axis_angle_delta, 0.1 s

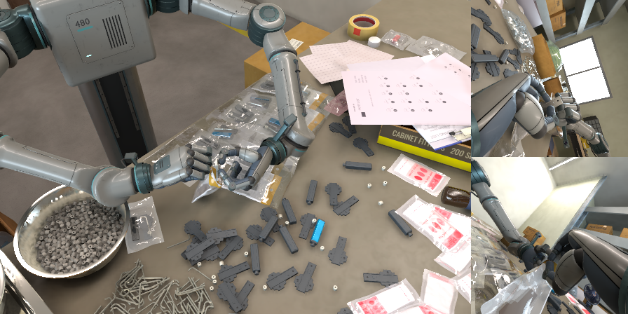R 580 81 881, 25 79 -57, 16 54 82, 0, tips 17 40 104, 20 51 102, 7 32 70, -8 29 64, -17 31 56. L 594 80 900, -40 -87 29, -85 47 25, 0, tips 18 -35 104, 19 -60 105, 7 -32 70, -8 -28 64, -17 -31 57. Camera 1129 -127 1562, -60 29 -74, 48 88 -5

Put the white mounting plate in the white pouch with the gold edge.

right thumb: 0.3 1.3 -0.8; index: 0.3 -1.0 -0.8; middle: 0.0 0.0 0.0; ring: -0.1 0.0 -0.2; little: 0.0 0.0 0.1
left position: 0.0 0.0 0.2; rotation: -0.57 -0.42 0.71 0.4; gripper: 0.1; thumb: 0.0 -0.4 -0.3; index: 0.1 0.6 -0.3; middle: 0.0 0.0 0.0; ring: -0.1 0.0 0.0; little: 0.1 0.0 0.0
